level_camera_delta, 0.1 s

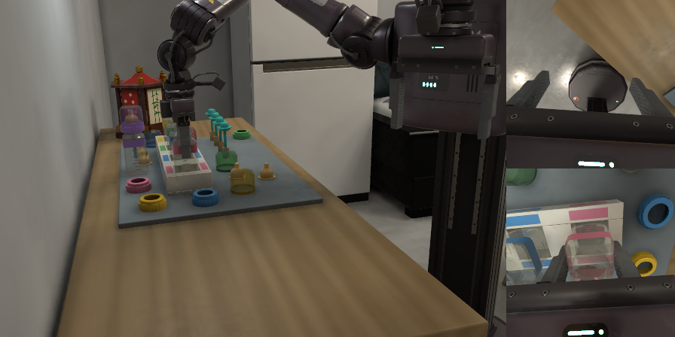R -164 282 1062, 0 100 0, 24 0 -97, 54. L 254 154 669, 0 100 0, -77 0 63, 110. Base. Camera 384, -1 30 95, 100 3 0

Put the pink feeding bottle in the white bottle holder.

R499504500500500500494 L500500500 B500500500
